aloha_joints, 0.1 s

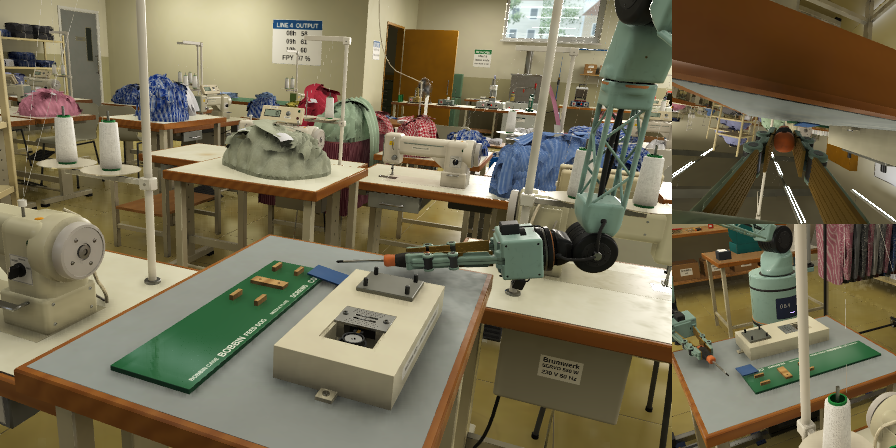R joints 69 62 113 98 79 5, 601 -559 42, 96 22 -18, -22 97 0, 32. Torso joints 153. Base. Camera 377 505 417, 35 -90 -28, -93 -38 5
[1.199, 1.077, 1.977, 1.702, 1.375, 0.087, 0.18, 0.153, 0.000, 0.000, 0.000]

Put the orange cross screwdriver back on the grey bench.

[1.199, 1.075, 1.978, 1.702, 1.371, 0.088, 0.00, 0.153, 0.000, 0.000, 0.000]
